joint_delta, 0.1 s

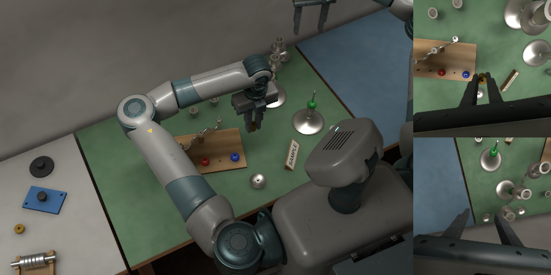R joints 108 37 -96 75 -78 98 -126, 701 -297 245, 0 0 -100, 28 96 0, 67. L joints 94 17 -86 112 95 -94 95, 494 -4 133, 0 1 -100, 0 -100 -1, 21. Torso joints 685. Base. Camera -280 407 1388, 53 -17 -83, -38 -92 -5

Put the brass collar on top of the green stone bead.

L525411512405519492437479 B500500500
